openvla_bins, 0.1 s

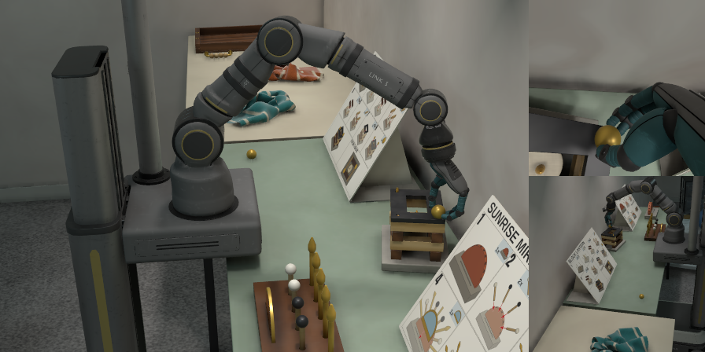R 356 66 1501, -25 76 60, 73 55 -40, 21, tips 11 22 104, 18 56 105, 3 56 104. Base. Camera 836, -3 -91 -42

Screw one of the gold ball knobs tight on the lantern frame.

128 128 127 128 150 138 19 128 128 128 128 128 128 128 128 128 128 128 128
